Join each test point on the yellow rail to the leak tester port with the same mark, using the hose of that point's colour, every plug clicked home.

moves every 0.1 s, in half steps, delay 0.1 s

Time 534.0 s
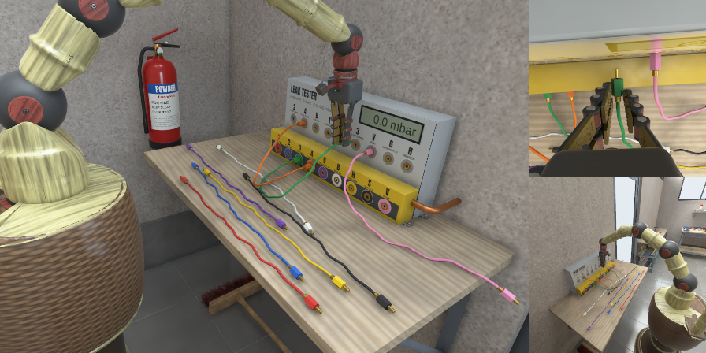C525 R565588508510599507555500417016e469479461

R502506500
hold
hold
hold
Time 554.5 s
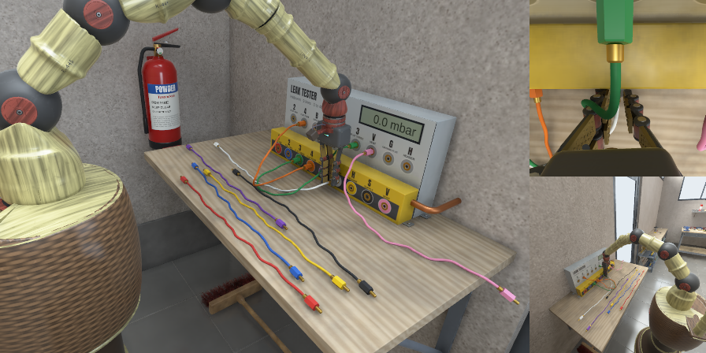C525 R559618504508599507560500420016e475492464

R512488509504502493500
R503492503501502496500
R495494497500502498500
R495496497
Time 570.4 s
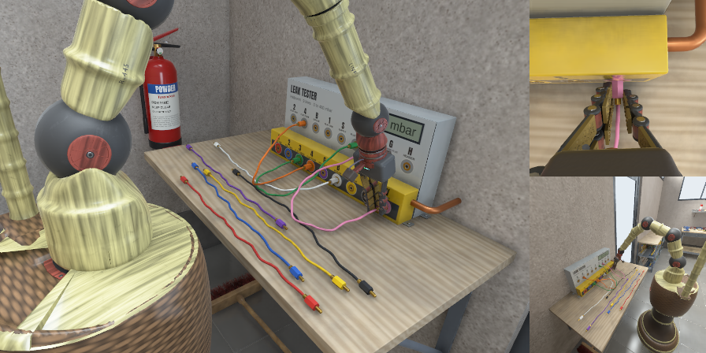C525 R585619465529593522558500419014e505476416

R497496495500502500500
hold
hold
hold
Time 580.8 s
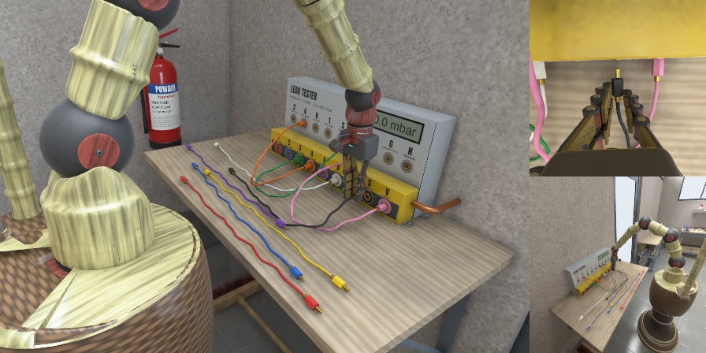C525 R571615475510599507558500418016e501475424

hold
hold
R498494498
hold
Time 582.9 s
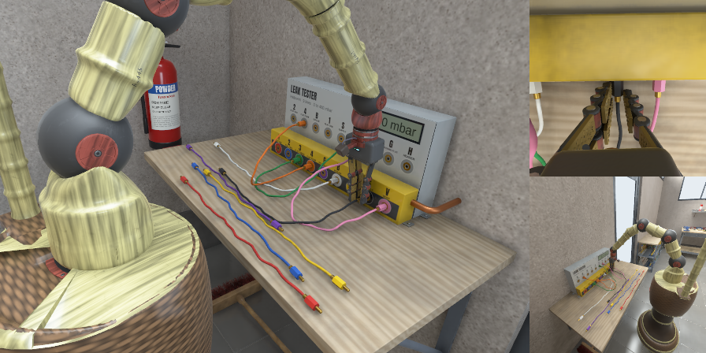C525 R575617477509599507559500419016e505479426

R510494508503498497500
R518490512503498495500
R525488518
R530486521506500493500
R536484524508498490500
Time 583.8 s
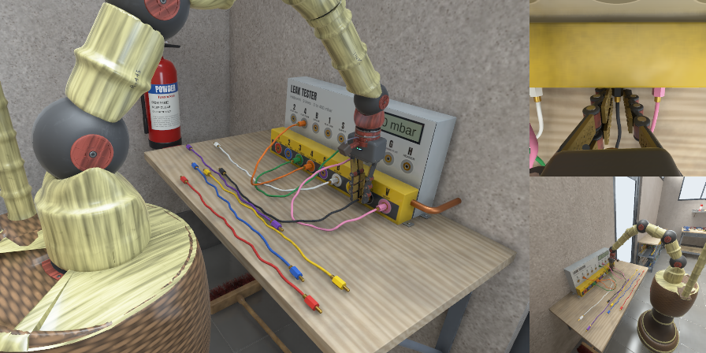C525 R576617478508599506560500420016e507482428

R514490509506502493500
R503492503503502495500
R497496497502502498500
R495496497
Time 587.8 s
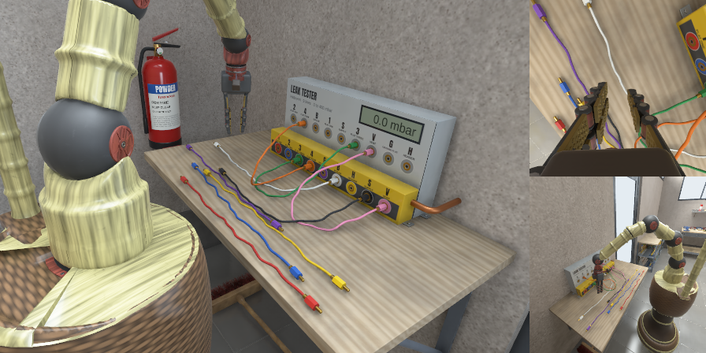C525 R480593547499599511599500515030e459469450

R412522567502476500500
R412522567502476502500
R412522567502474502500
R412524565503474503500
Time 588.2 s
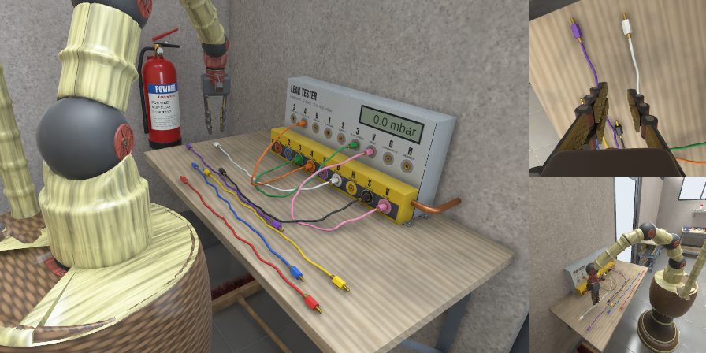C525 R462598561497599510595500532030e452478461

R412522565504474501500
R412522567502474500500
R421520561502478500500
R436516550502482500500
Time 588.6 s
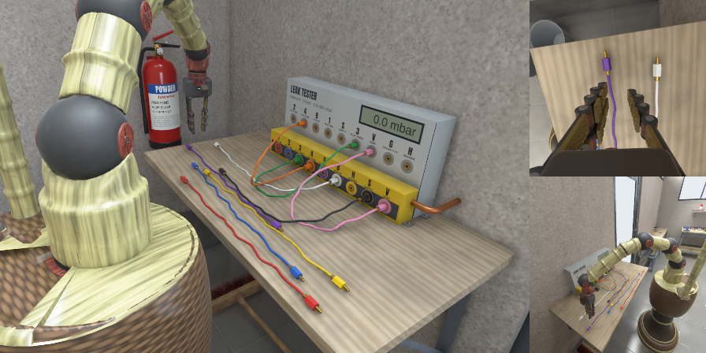C525 R443604575495599509587500549030e444489471

R459508530502488500500
R482500508502494502500
hold
R503492497
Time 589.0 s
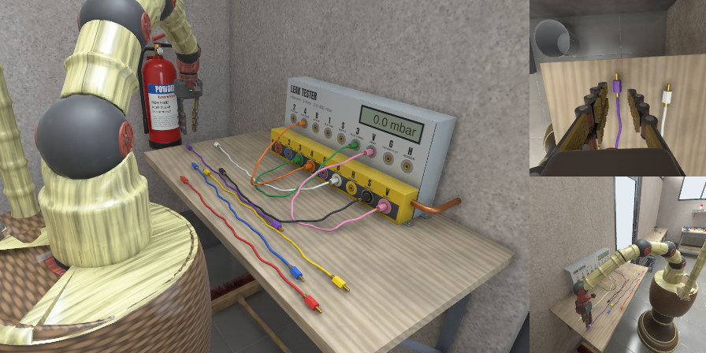C525 R436606581494599509583500556030e440497477

hold
R501510494
R505534487
R508558481
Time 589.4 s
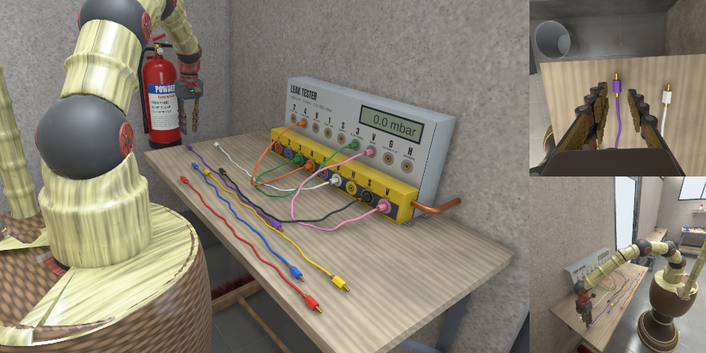C525 R436608581493599510583500556030e440497477

R508574481502500500500
R505568487
R502546492
R501520496
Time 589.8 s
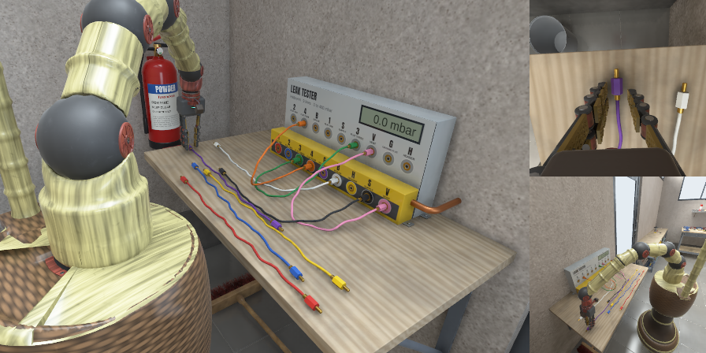C525 R437622578493599510583500556030e441502478

R501504496
R501500496
hold
R501500496500500500470
hold
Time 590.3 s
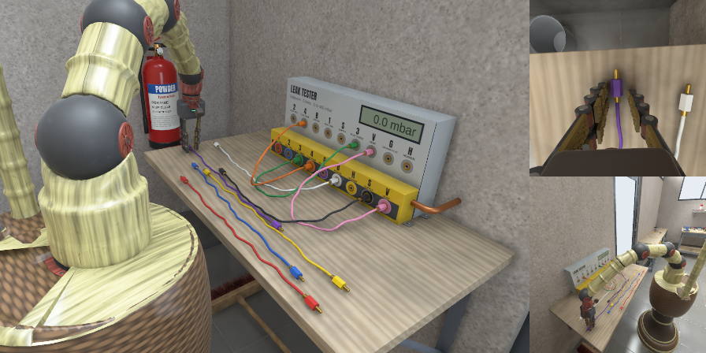C525 R437624578493599510583500556030e441504479

hold
hold
hold
hold
hold
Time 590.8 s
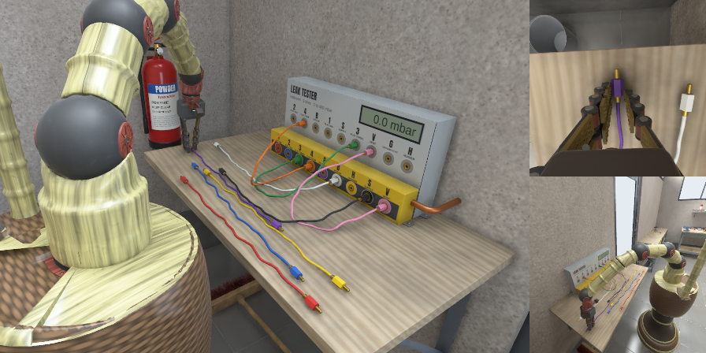C525 R437624578493599510583501556018e441504479

hold
hold
hold
hold
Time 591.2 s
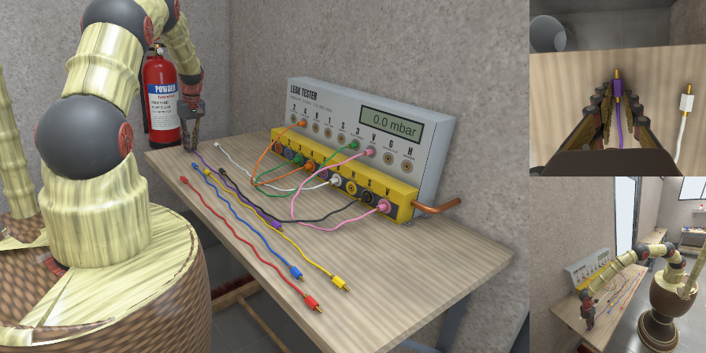C525 R437624578493599510583500556016e441504479

hold
hold
hold
R501470496500502498500
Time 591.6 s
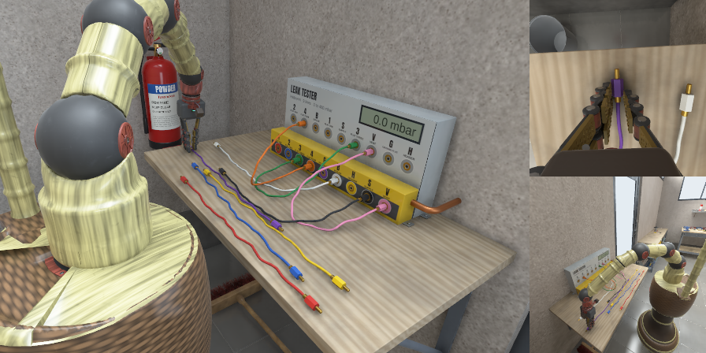C525 R437624578493599510583500556016e441504479

R503442495500508498500
R519416486502520500500
R542414468500530500500
R567424453500536500500
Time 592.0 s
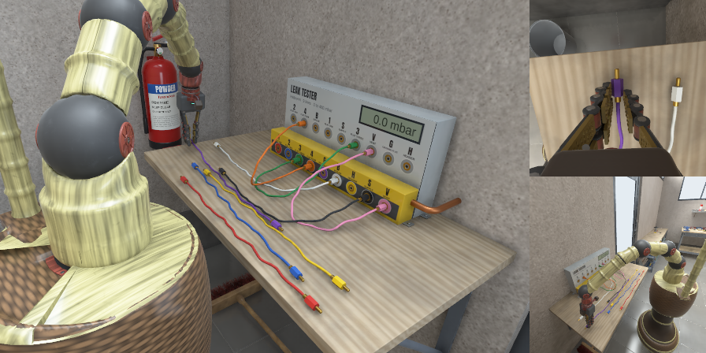C525 R439615577494599511587500550016e441497476

R582438444498538500500
R586450441498538500500
R586450441498536500500
R588448441498536500500
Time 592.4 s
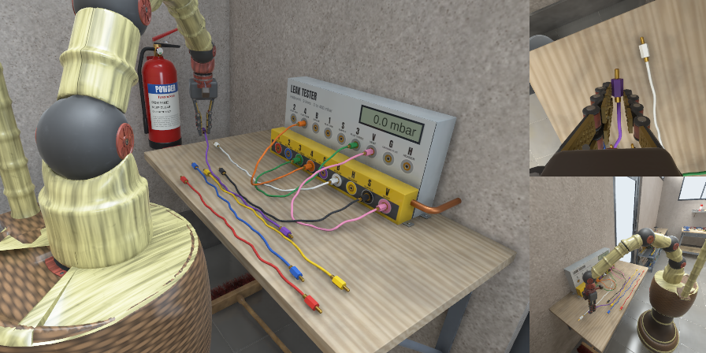C525 R454602567497599513597500526016e448483466

R588446441498538500500
R588448441498538500500
R587448439498538500500
R589452439498536500500
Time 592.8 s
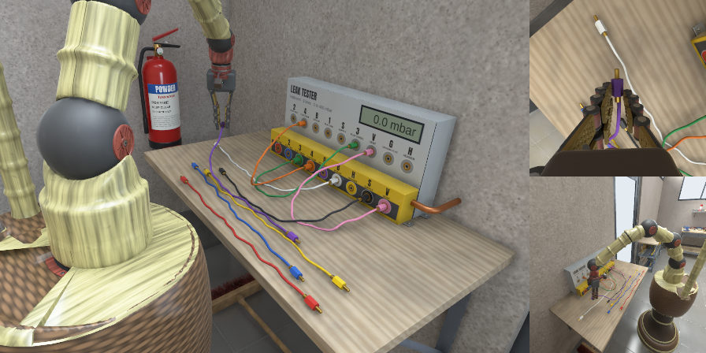C525 R473592556500599513600500499016e455473456

R591452440500536500500
R591458440500538500500
R593464438498538498500
R594472436498538498500
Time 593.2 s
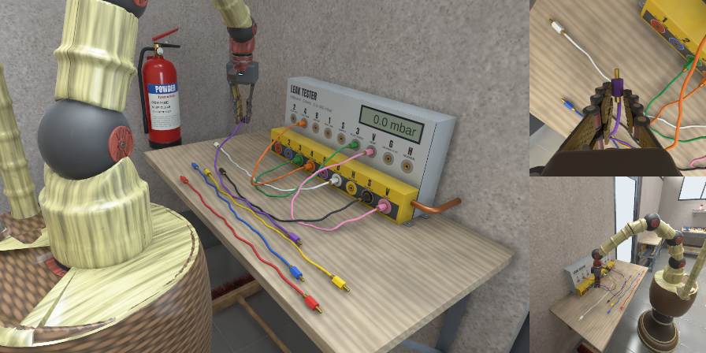C525 R491583544503599513596501473016e461466446

R595480437498538500500
R597488437500538500500
R598496435498536500500
R596500435498536498500
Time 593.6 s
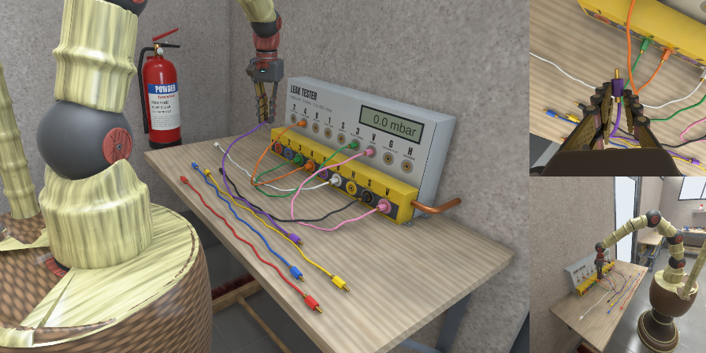C525 R511580531506599511585501448016e468463439

R596504435498538498500
R596510435500538498500
R591520438500536498500
R572548452500526498500
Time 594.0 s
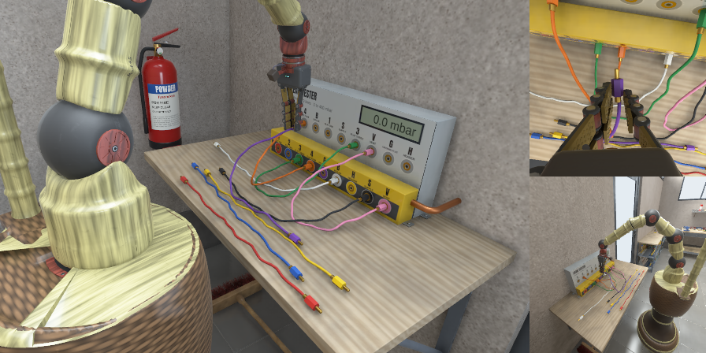C525 R531581518509599509568501427016e475463434

R546580469498518500500
R520604484
R505608495500502498500
R504600501
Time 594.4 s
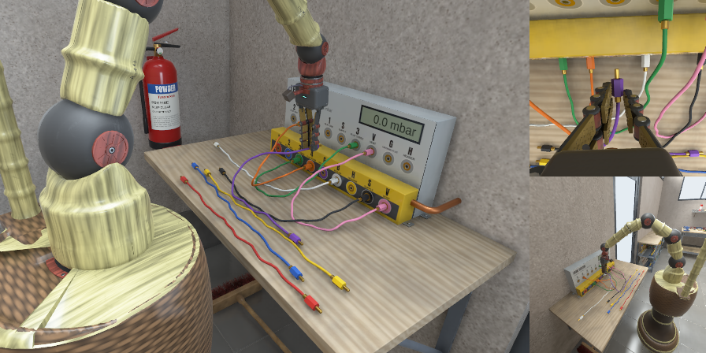C525 R542596512509599507557500418016e483469437

R507582506
R511564506
R511546506
R507522504
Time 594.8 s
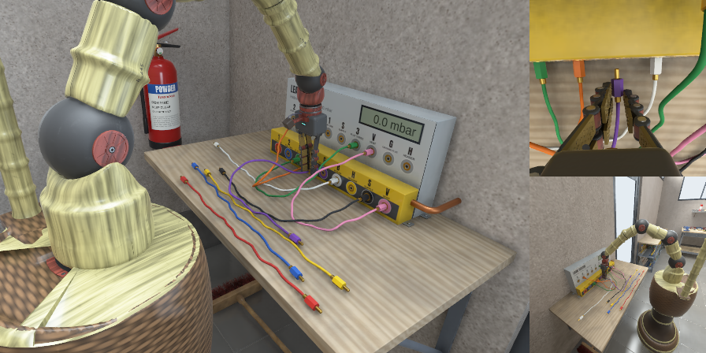C525 R544614513510599507557500418016e488479443

R500506498
hold
hold
R500496498
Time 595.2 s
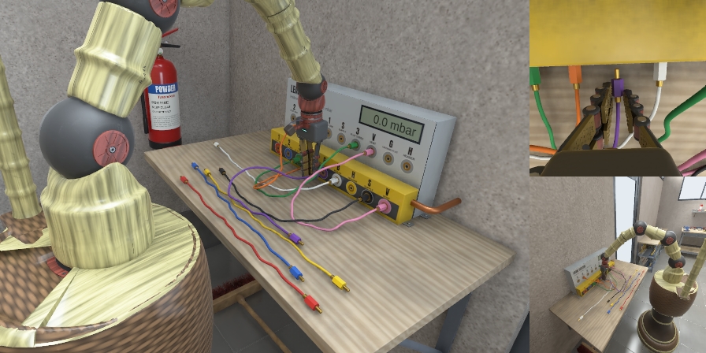C525 R545618513510599507557500418016e489481444

hold
hold
R504496499
R508494502
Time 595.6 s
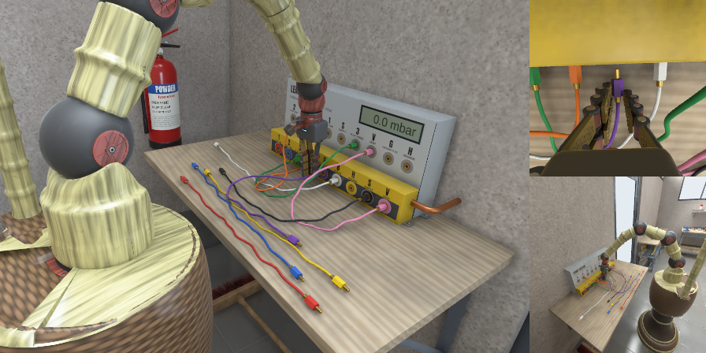C525 R545618514510599507557500418016e489481445

R511496504500500502500
R515496507
R515496507500498500500
R515494507
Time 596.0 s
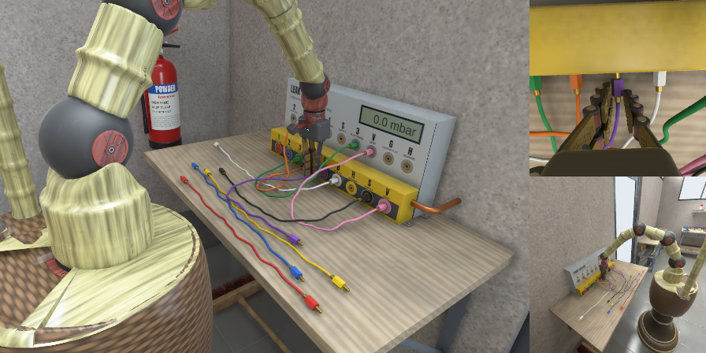C525 R547618515509599507557500418016e491483445

R513494507
R511494506503500497500
hold
R504494501
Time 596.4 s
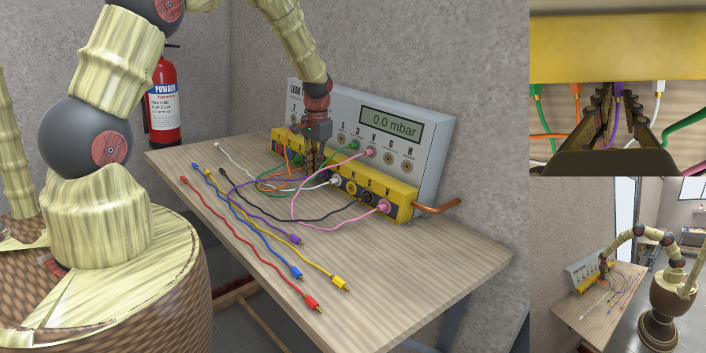C525 R549618516509599506558500418016e492484446

R505494503
R513492507
R520492512503500497500
R527490516506500493500
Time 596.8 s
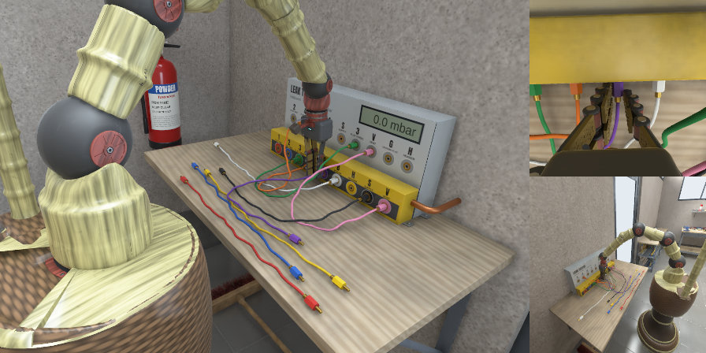C525 R549618516509599506558500418016e492484446

R532488521508498491500
R538484525508498491500
R538482525508498491500
R539482527509500488500
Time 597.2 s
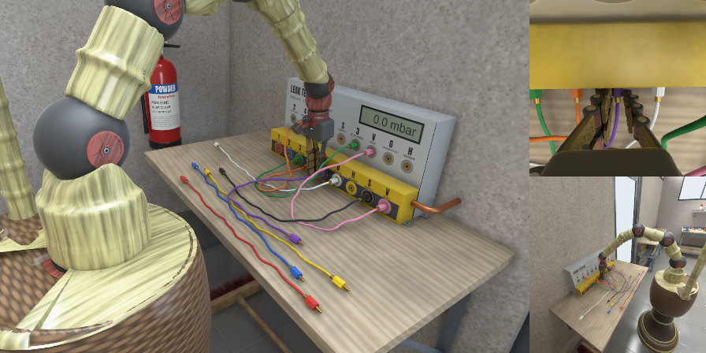C525 R550618517509599506559500419016e493486447

R536482524
R527486518508502491500
R514490509505502495500
R505494503505504497500
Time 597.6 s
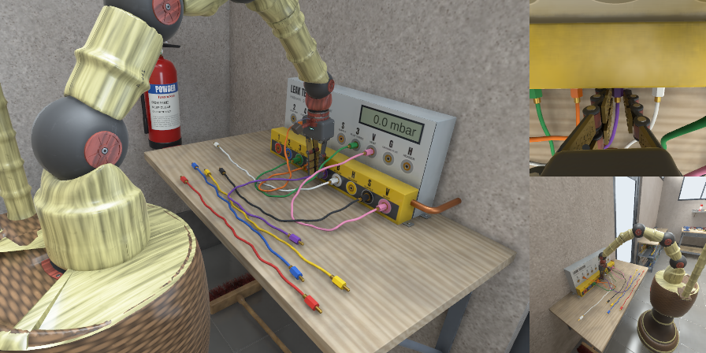C525 R550618517509599506559500419016e493486447

R498496498502504498500
R497496495
hold
hold
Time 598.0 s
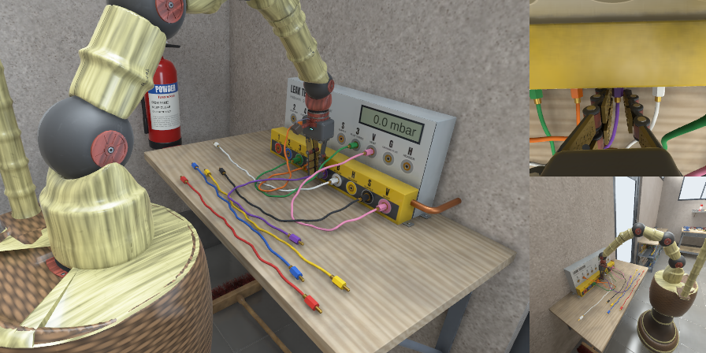C525 R550618517510599507558500419016e493484447

R499496496500502500511
hold
hold
hold
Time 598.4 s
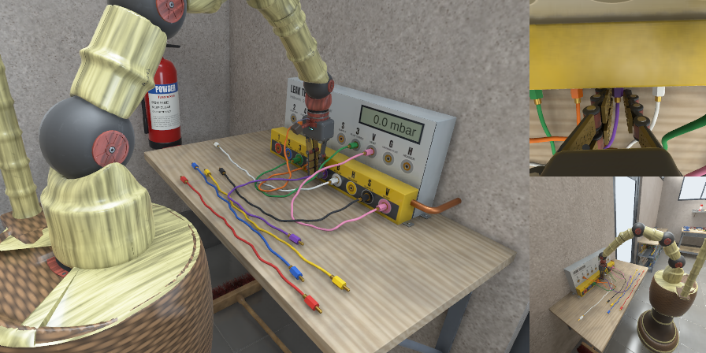C525 R550618517509599507558500418017e492484446

hold
hold
R498492498
R495470495
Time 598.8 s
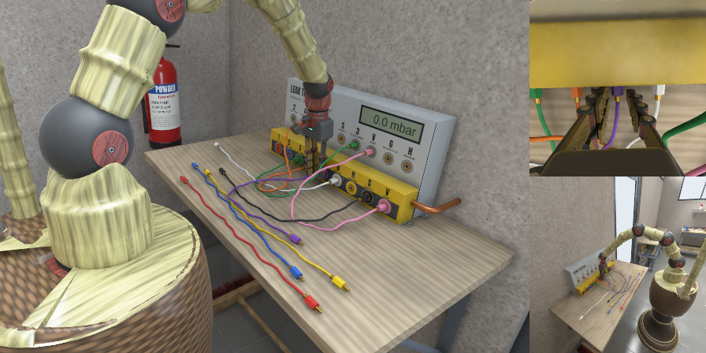C525 R550618516510599507557500418027e492484446

R491440492500504500503
R488408489500516500500
R488390489500530498500
R488384489500538498500
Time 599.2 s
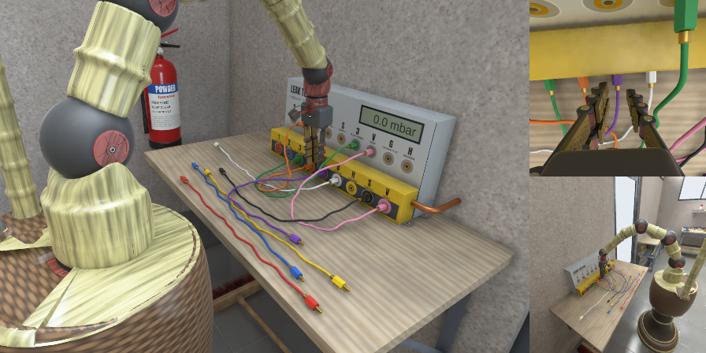C525 R548604515510599506551500414027e489477443

R487390483500540500500
R486412460500540502500
R484436431500542502500
R479466406500542500500
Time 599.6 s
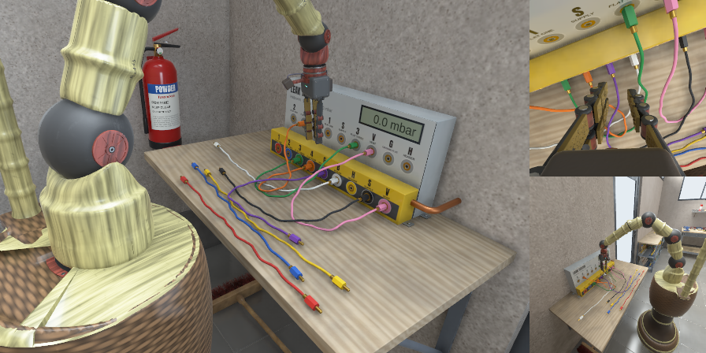C525 R545585510512599503525500403030e481466435

R478486393500542500500
R475504390498540500500
R476516393498540500500
R476526395498540502500
